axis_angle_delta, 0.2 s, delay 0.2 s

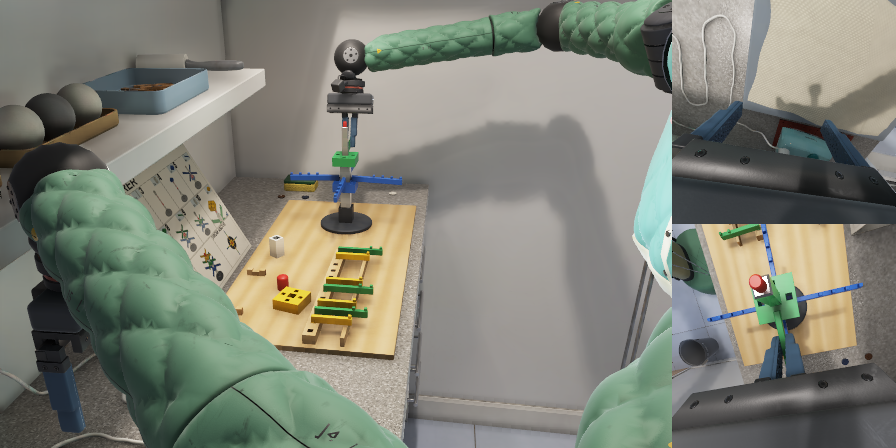R 669 -711 212, 1 28 -96, 100 -4 0, 7. L 808 302 244, 0 0 -100, 0 100 0, 110. Base. Camera 488 787 642, 13 -91 -40, -99 -14 -2

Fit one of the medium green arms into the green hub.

right position: 0.0 0.0 0.0; rotation: -0.61 -0.79 -0.01 0.4; gripper: 1.8
left position: 0.0 0.0 0.0
base: 0.0 0.0 0.0
